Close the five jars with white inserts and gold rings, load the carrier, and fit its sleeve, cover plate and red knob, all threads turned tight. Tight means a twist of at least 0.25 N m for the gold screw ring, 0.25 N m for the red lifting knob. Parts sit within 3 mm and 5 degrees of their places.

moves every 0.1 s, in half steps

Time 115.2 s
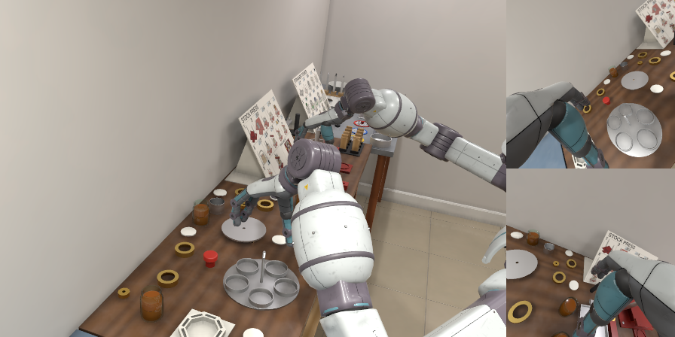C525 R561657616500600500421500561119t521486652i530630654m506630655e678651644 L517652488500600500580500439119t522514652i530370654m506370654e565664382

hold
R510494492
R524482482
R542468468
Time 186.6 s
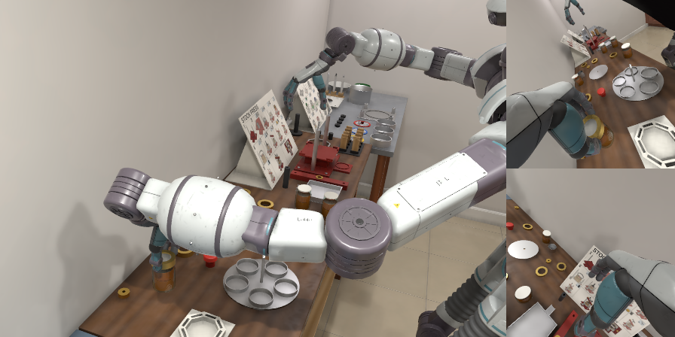C525 R557632666509599494401510506099t522498654i533615655m509619654e686593700 L458672482500600499478499403049t521478653i534409654m508408654e553616428

R499500494491500500500t500502500i500499500m500498500 L574422571502474499500
R497496479474500503500t500511501i500496501m500494500 L579422577502472499500
R497490458456500504500t500500499i500501500m500499500 L580420579502472499500e533484443
R496486438437498505500 L580422579503472498500e525478454
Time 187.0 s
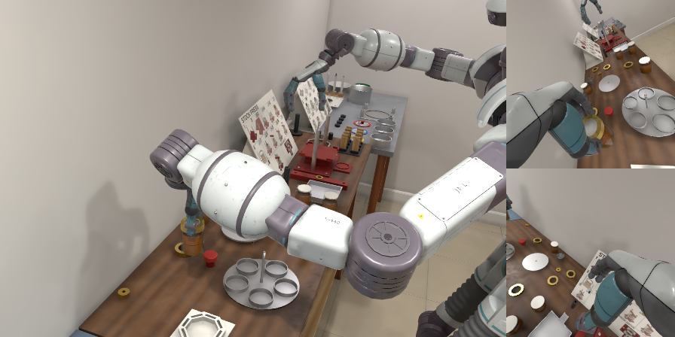C525 R556630658508596473400509503089t522504654i533613655m509614654e688594700 L476654500500600498499498400049t521478653i534409654m508408654e562615414

R492484427426498507500m500503500 L579422577503472498500e521478463
R489486422422500507500 L580426579503472498500e515482473
R488486417419500506500i500501500 L580426579502472499500e506482483
R488488417416500505500 L580426579502472499500e498482492
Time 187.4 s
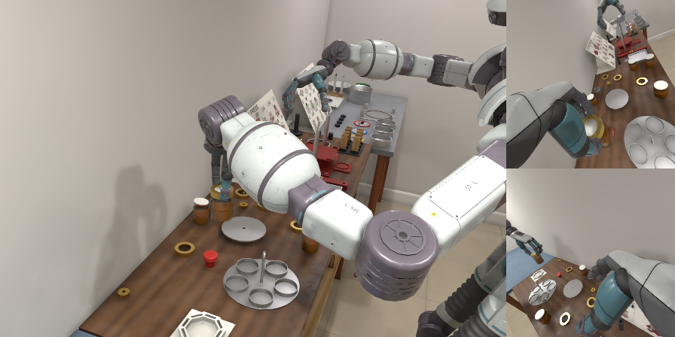C525 R554626640506567426400506498096t522500653i533616655m509616654e690599700 L492638516500600499520499402049t521478653i534409654m508408654e565610408

R490490416415500504500 L579424580502472499500e492482502
R489492415417500503500 L579424580502474499500e484482513
R489492410419498502500 L579424577502474499500
R489496406418498500500 L579428577502472499500
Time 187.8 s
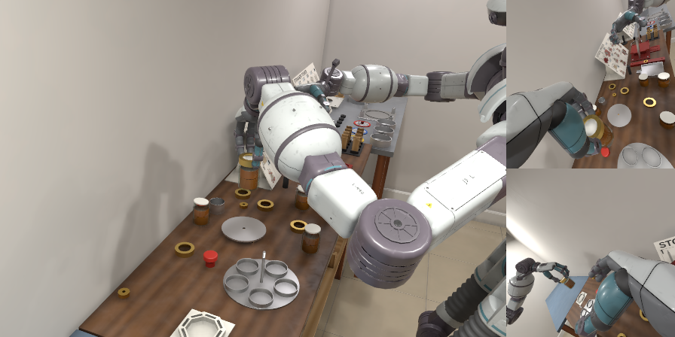C525 R552621621506517402400503494096t522500653i533616655m509616654e688614696 L509623533500600499538499408049t521478653i534409654m508408654e562606410

R490494407419498499500 L576428575502472499500
R491494414426498498500 L571432570502476499500
R491494418430498498500 L565438564500478500500
R492494420435500497500e485660394 L561442560500478500500
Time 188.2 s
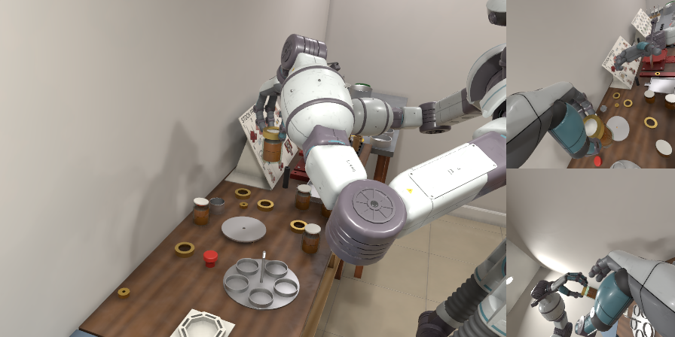C525 R550617604507466406400501492096t522500653i533616655m509616654e684642683 L523609547500600500554500416049t521478653i534409654m508408654e554603421

R494494423439500497500e488666372 L560444558500480500500
R494494428443498497500e490652359 L562442559499480498500e457466574
R495492437451498498500e490622366 L569432567500476500500e452454591
R498490446461500499500e492590386 L576426575500474500500e451446609
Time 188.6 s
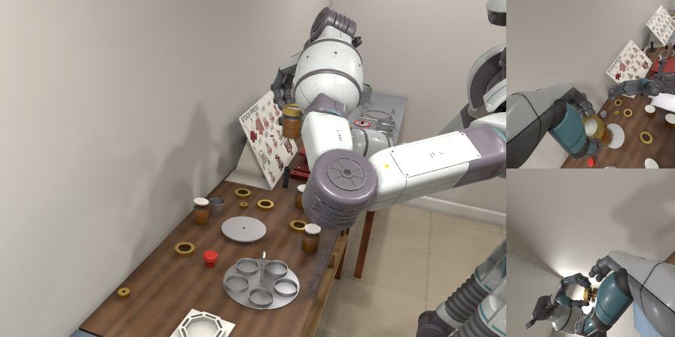C525 R549614590507434425400500491096t522500653i533616655m509616654e681671657 L536596560500600500568500426049t521478653i534409654m508408654e544596436

R501480456478500498500e493558422 L580430579500474500500e452444625
R504466461e491532450 L574436576500474500500e462436617
R504458461e487522464 L556460556500480500500e477434579
R505460456500500500500e487520464 L535484533500488500500e491444537
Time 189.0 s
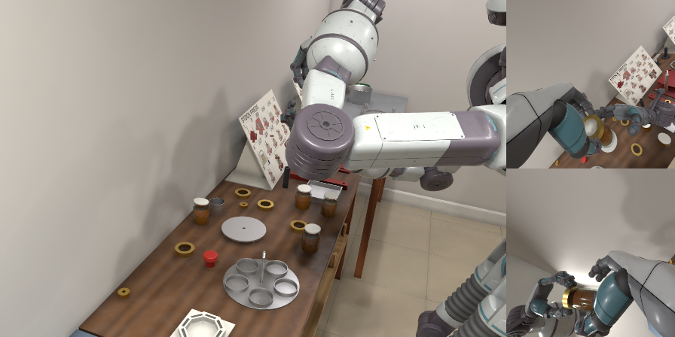C525 R550607583507429430400500491096t522500653i533616655m509616654e679680644 L550586575500600500579500438049t521478653i534409654m508408654e536584458

R503466460e487518468 L515498510e497470511
R500472468e489514472 Le499488503
R501482481e491510480
R500490491e495508487
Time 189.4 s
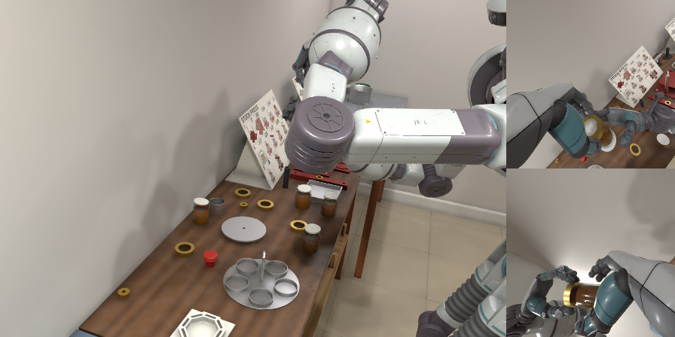C525 R550602577507429429400500491096t522500653i533616655m509616654e677684638 L551586575500600500579500439049t521478653i534409654m508408654e536580460

R501496497e499504494
R502498499 L501500502
hold
hold
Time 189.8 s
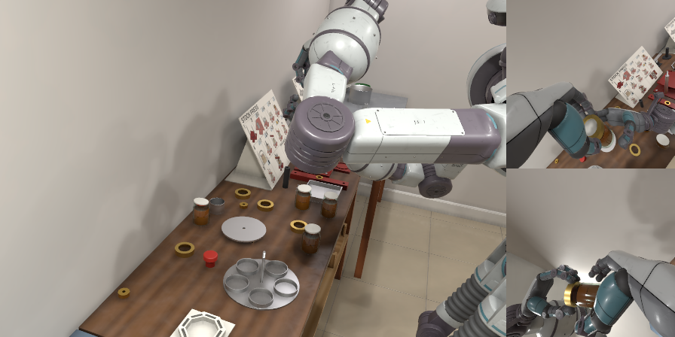C525 R550602577507429429400500491096t522500653i533616655m509616654e677684637 L551586575500600500579500439049t521478653i534409654m508408654e536580460

hold
hold
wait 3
R502498499 L500498500
hold
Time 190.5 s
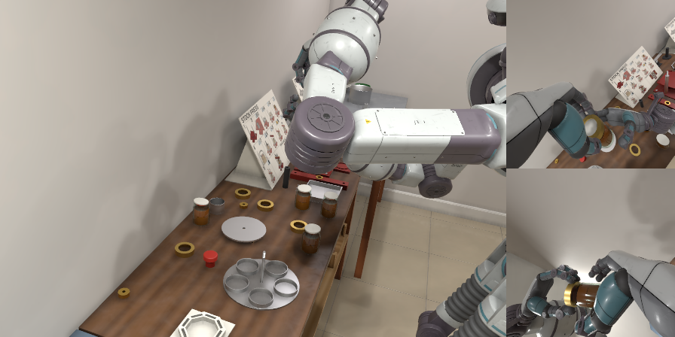C525 R550602576507429429400500491096t522500653i533616655m509616654e677684637 L551586575500600501579500439049t521478653i534409654m508408654e536580459

R503500501
hold
hold
Rt500505501i500498500m500498500 Lt502467492i498516497m501515496
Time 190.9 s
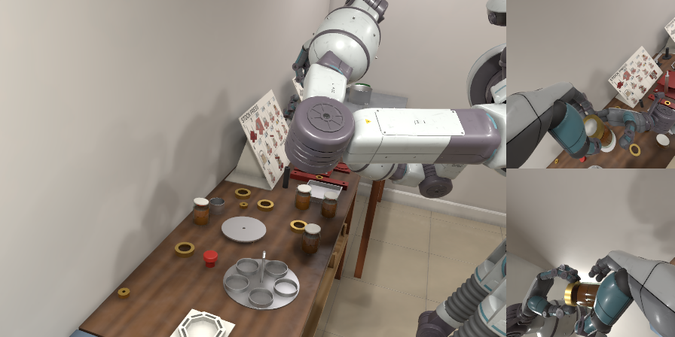C525 R551602577507429429400500491096t522500653i533616655m509616654e677684637 L551586575500600501579500439049t521478653i534409654m508408654e536580459

R499500498t500508501i500495500m500494500e500504491 Lt502464491i498517497m501517495
Rt500511500i500492500m500491500e499506487 Lm500517495
Rt499511500i500490500m500489500
Rt499510500i500489500m500489500 Li498517496
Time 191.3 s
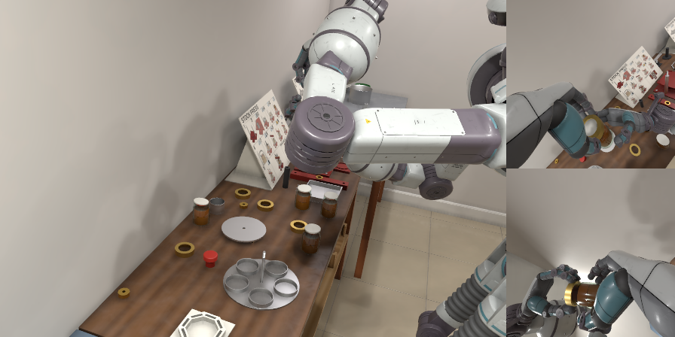C525 R551602576507429429400500491074t521512653i533606655m509606654e677685635 L551586575500600501579500439049t520478653i534409655m509408654e536580459

Rt500510500i500489500m500489500
Rt500509500i500489500m500489500
Rt500508500i500489500m500489500
Rt500509500i500489500m500493500
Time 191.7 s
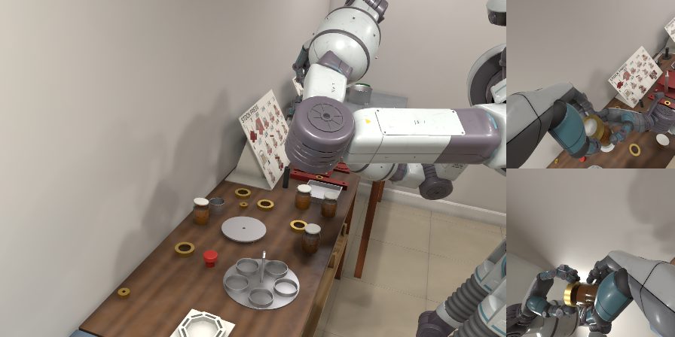C525 R550602576506429429400500491052t521522654i533594655m509594655e677685635 L551586575501600500579500439049t520478653i534410655m509408655e536580459

R502500499t500505500i500499500m500499500 Lt504464490
Rt501512498i499494499m500494498
Rt502525494i499487497m500487496
Rt503532491i498482496m499482494
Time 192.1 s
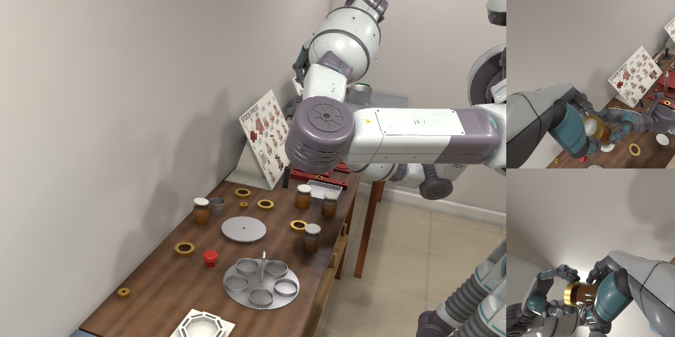C525 R551602576506429429400500491048t522524653i534593655m509594654e677685635 L551586575501600500579500439049t521478653i534409655m509408655e536580459

Re500506491
Rt502533491i498479495m499480494
R501502497
hold
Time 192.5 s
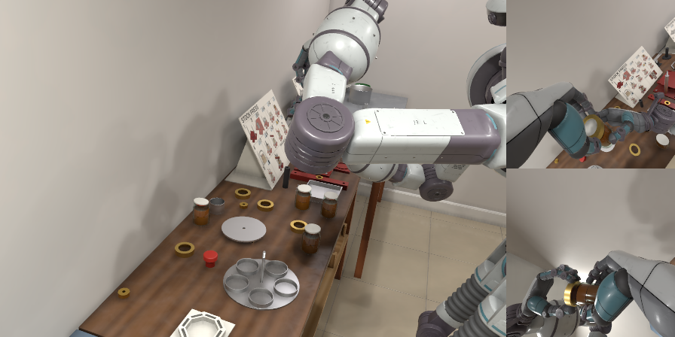C525 R551602576506429430400500491048t522524653i534592655m508592654e677686634 L551586575501600501579500439049t521478653i534409655m509408655e536580460

hold
hold
hold
L500498500500506500500
L500498500500532500500
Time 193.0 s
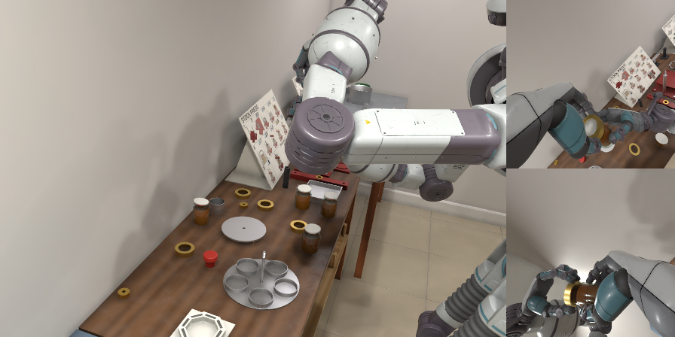C525 R551602576506429430400500491048t522524653i534592654m508592654e677686634 L551586575501600500578499438049t521478653i534409655m509408655e536580459

L500498500500558500500
L499498498500576500500
L496498497502582499500
R500500500 L497498499502584499500
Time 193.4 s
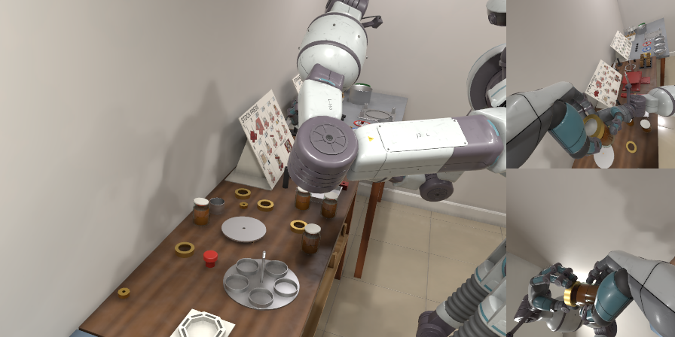C525 R551602576506429430400500491048t522524653i534592654m509592654e677686634 L551586575500600499533499406049t522478653i534409655m509408655e538587453

L498498501502586499500
L500498500502586499500
L500498500499586498500
L498498501499586498500
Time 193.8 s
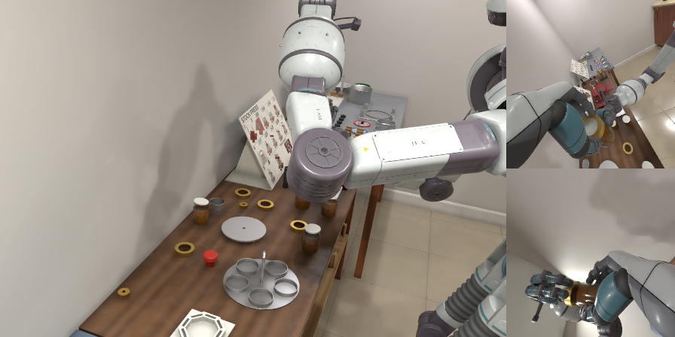C525 R551602576506429430400500491048t521524653i534592654m509592654e677686634 L551586575500600500480500402049t522477653i534409655m509408655e538595457

L498498501499586498500
L498500501499586498500e492506568
L500498500498586501500
L501498502498588501500e489462559
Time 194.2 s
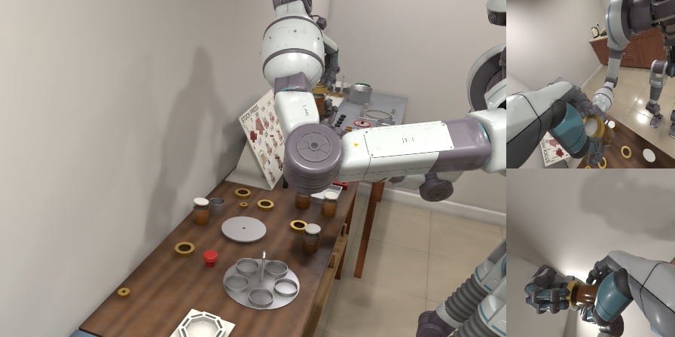C525 R550602576506429430400500491048t521524653i534592654m509592654e677686634 L551587575500600500423500437049t522477653i534409655m509408655e536597470

L501498502498588501500e487422539
L500496500498586501500e489394529
L500496500498586501500e495388532
L498498501498586501500e501386538
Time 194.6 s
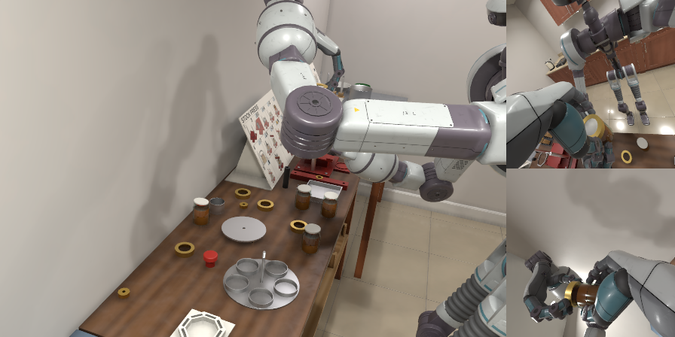C525 R550602576506429430400500491048t520524653i534592654m509592654e677686634 L551587575500600500400500493049t523477653i534408655m509408655e534580477

L499496503498584501500e505388543
L499496503498578501500e509396541
L501496502499572503500e517384534
L501494502499570503500e530356529
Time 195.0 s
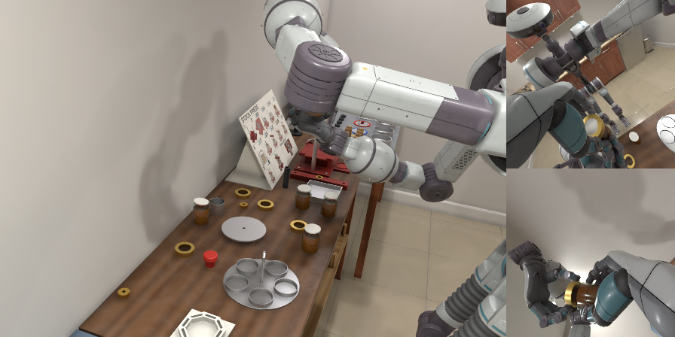C525 R550602577506429430400500491048t520524653i534592654m509592654e677686634 L551587575500600500411500546049t523477653i534408655m509408655e536558484

Rt504535490i498481496 L502494499499570503500e545336528
L503496501499574503500t500465491i497519496e554344536
L503494501502580503500e561358540
L501496502501580502500e557384537
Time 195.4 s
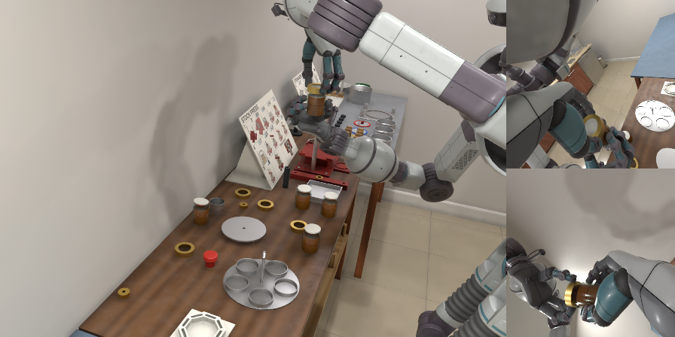C525 R551602577506429430400500491047t521524653i534592654m509592654e677686634 L551587575500600500447500585049t523477653i533408655m508408655e545528491

L501494502499574503500e549414526
L500498500499560503500e533446514
L499496498501534502500
hold
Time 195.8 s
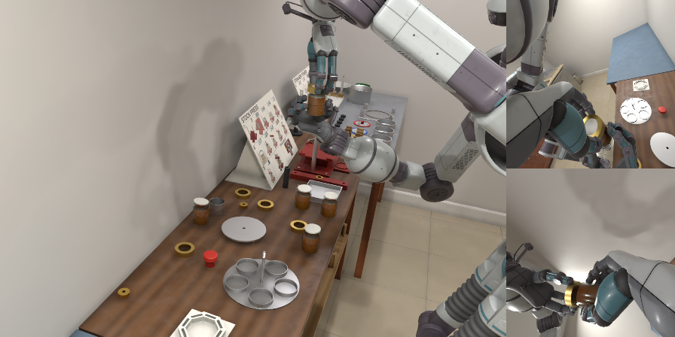C525 R551602576506429430400500491048t521524653i534591654m509592654e677686634 L551587575500600500479500598049t523477653i533408655m508408655e552517494

L498494501
Lt499465491i498519496m500518494
R500500500500500500500
hold
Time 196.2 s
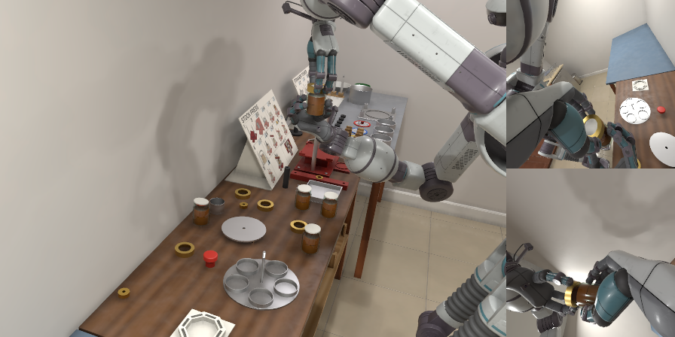C525 R551602577506429430400500491048t521523653i534591654m509592654e677686634 L551587575500600500479500598049t521477653i533408655m508408655e552516494

R502500499t505535490
hold
hold
hold
R500500500500500500500
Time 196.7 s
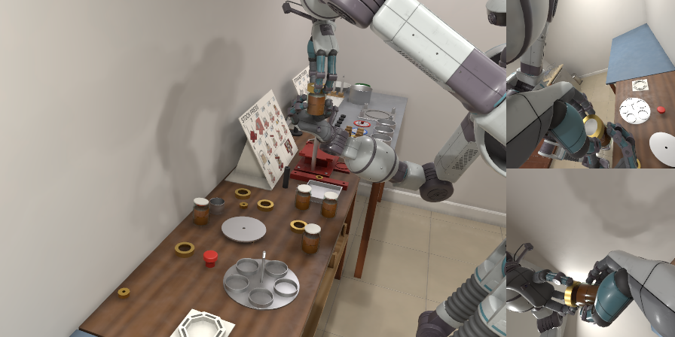C525 R551602577506429430400500491048t522523653i534591654m509592654e677686633 L551587575500600500479500598049t521477653i533409655m508408655e552516494

hold
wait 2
Rt503525495i498487498m500487497
Rt501507499i499496499m500496499 L500498500500498500500
Rt500499500i500501500m500501500 Le506490503
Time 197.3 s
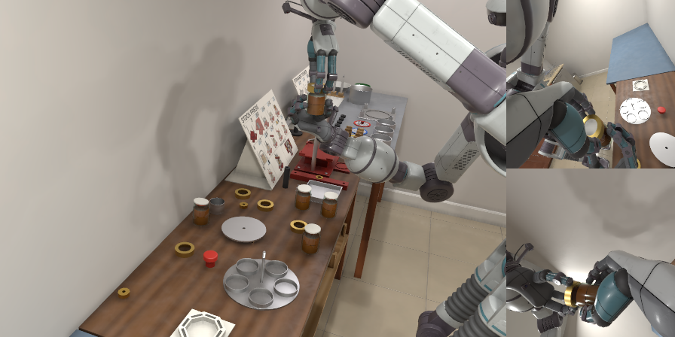C525 R551602577506429430400500491049t522522653i534592654m509592655e677686633 L551587575500600500478500597049t520477653i533409655m508408655e552516494

L500498500500498500500
Ri500501500m500501500 L501498502501498502500
Rt500500499i500501500 L500500500501494502500
Rt500497500i500503500m500503500 L500498500500474500500
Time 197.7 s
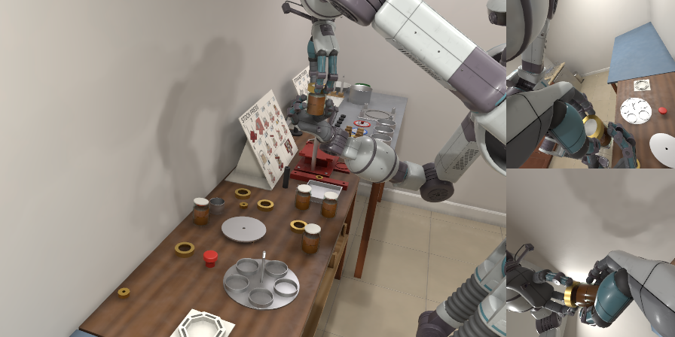C525 R551602577506429430400500491052t522521653i534594654m509594655e677686633 L551587575499600500476500597049t519477653i533409655m509408655e553515494

Rt500493500i500507500m500507500 L500496500500450500500e501498493
Rt500490500i500510500m500511499 L499498498500430500500t504464491
Ri499510500m500510500 L499498498500420500500e500496475
Ri499505500m500505500 L499498498501414497500e500494463
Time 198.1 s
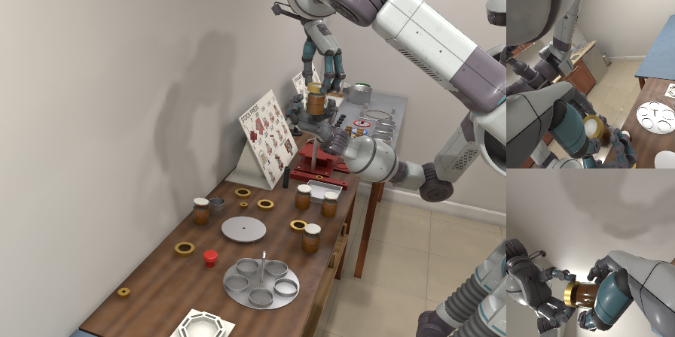C525 R551602577506429430400500491073t522511653i534605654m509605654e677686633 L551587575499600499430499571049t519478653i533409655m509408655e552515492

L499498498501414497500e502492453
L499498498502414499500e488514441
L499498498502414499500e466554418
L501498497502412499500e454582404
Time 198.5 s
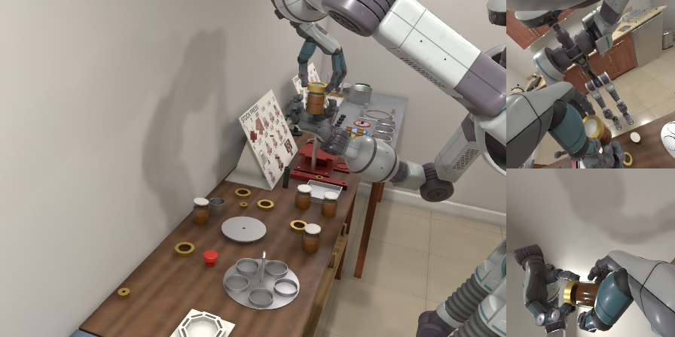C525 R551601577506429430400500491074t522510653i533605654m509606655e677686633 L551586575499600499402499517049t519478653i533409655m509408655e550518481

Re498502501 L498500497501412497500t505464491e458592400
Rt500500501 L498500497503414498500e468590401
L501496497503414498500
L503498498503412498500
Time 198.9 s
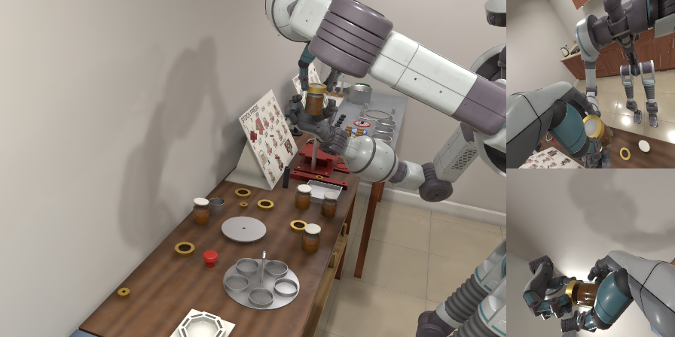C525 R550602576506429430400500491074t521510653i533605654m509606655e677686634 L550587575500600499410499456049t521478653i533409655m509408655e544533461

L504496500503412501500e529478413
L502496499503414501500
L502498499503414501500e548450425
L500500500503414501500
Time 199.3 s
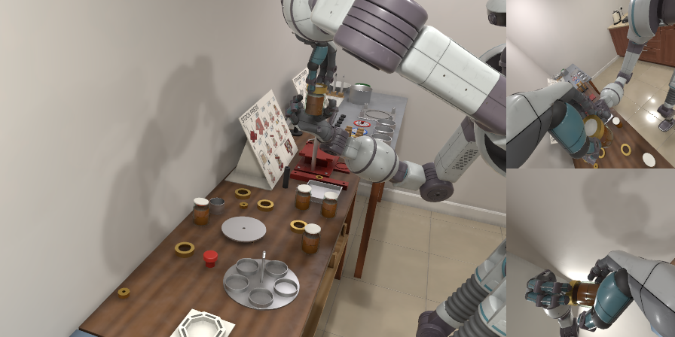C525 R551602577506429430400500491074t522510654i533605654m509606655e677686634 L551587575500600498446498416049t521478653i533409655m509408654e552527446

L502496499503414501500e567418452
L503496501503420501500
L503496501504424503500e586388494
L504498503502432503500
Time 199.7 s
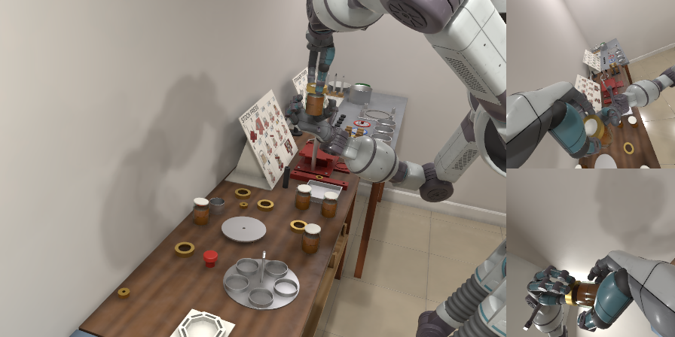C525 R551602576506429430400500491074t522510654i533605654m509606655e677686634 L551587575501600499501499400049t521478653i533409655m509408654e566508440

L503496501502440503500e597380535
L501500502501446502500
L500498500499448503500e573422542
L501498497499450503500e537464525
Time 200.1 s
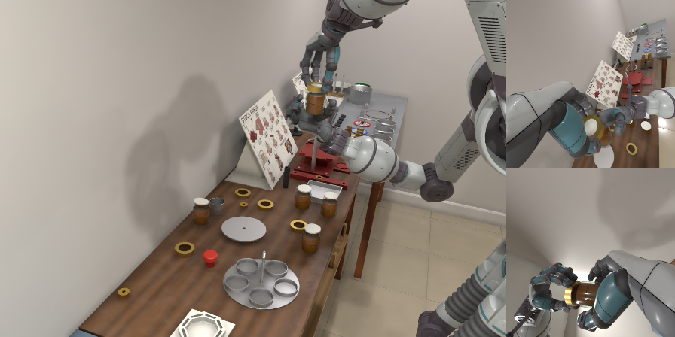C525 R551602577506429430400500491074t522510654i533605654m509606655e677686633 L551587575501600499545499411049t521478653i533409655m509408654e583487448

L499500498499450503500e514484517
L496496497499448503500e512484521
L500500500498438501500e507484533
L501500502498428501500e495492541
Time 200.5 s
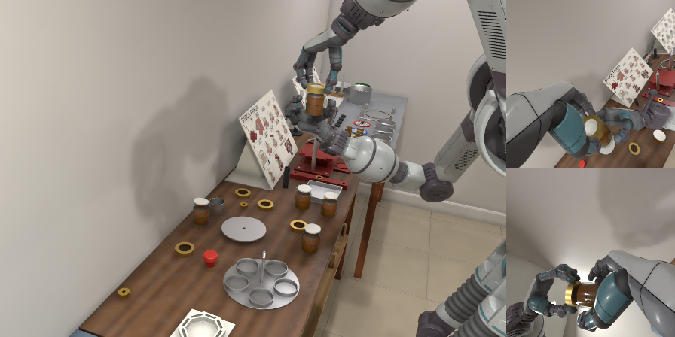C525 R551602576506429430400500491074t522510654i533605654m509606655e677686633 L551587575501600499577499437049t521478653i533409655m509408654e585485452

L502498503499422503500e476504548
L501498502499418503500e458520555
L500500500498420501500e447530561
L500502500497428499500e443538561
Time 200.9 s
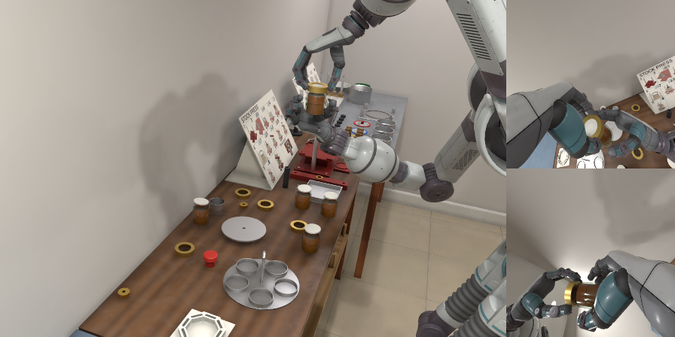C525 R551602577506429430400500491074t522510654i533605654m509606655e677686633 L551587575501600500599499489049t521478653i533409655m509408654e578488462

L500500500498452501500e463526548
L501500502497478502500
hold
L503498498
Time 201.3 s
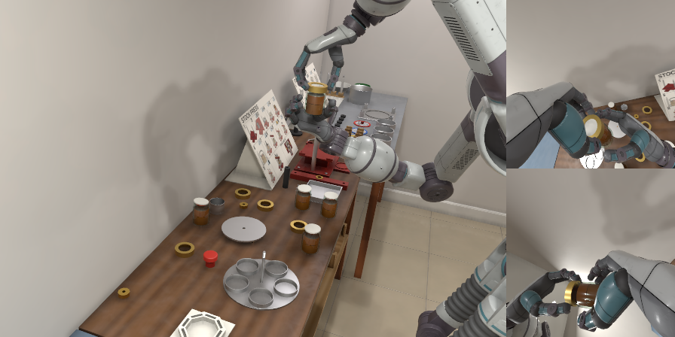C525 R551602577506429430400500491074t522510654i533605654m509606655e677686633 L551587575500600499600500504049t521478653i533409655m509408654e573491469

hold
hold
hold
R498500501 L500500500
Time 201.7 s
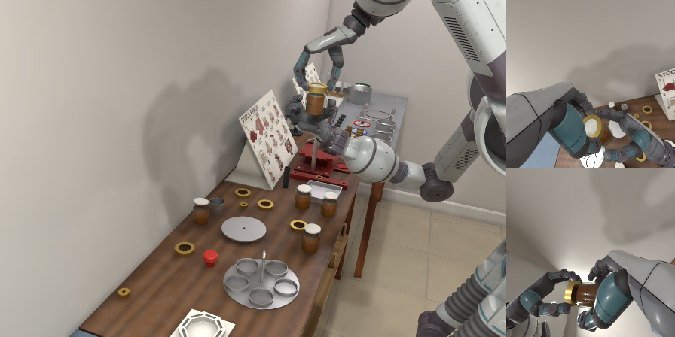C525 R551602577506429430400500491074t522510654i533605654m509606655e677686633 L551587575500600499600500504049t521478653i533409655m509408654e573491469

R500500500502498499500
hold
R500500500500500500500
hold
